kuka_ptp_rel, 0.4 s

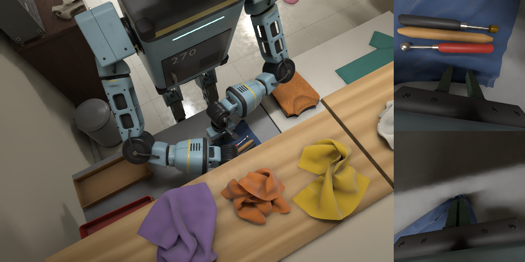R joints 60 17 -73 83 31 -77 63, 517 -73 37, 37 -1 -93, -1 -100 0, 2. L joints 49 12 -83 102 24 -93 84, 320 -15 15, 24 0 -97, -1 -100 0, 30. Torso joints 498. Base. Camera 610 -234 1045, -35 13 -93, 47 88 -6

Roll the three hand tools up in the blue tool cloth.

R: PTP_REL {A1 0.46, A2 -0.41, A3 0.38, A4 -1.88, A5 0.12, A6 1.23, A7 -1.08}
R: GRIP(3.6)
